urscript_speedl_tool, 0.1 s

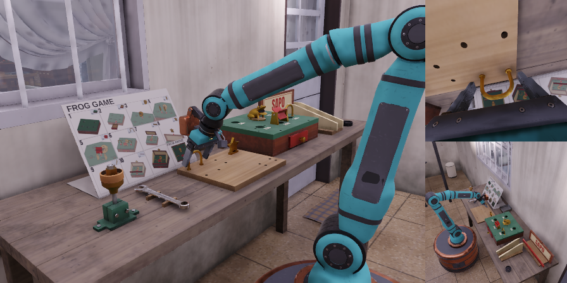R -69 394 1161, -36 88 30, -65 -1 -76, 92. Base. Camera 1224, -1 28 96, 100 3 0

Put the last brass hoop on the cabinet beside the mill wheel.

speedl(in_tool([0.004, -0.001, 0.016, 0.00, 0.00, 0.00]), a=5)
rq_move(42)
set_base([0.000, 0.000, 0.00])
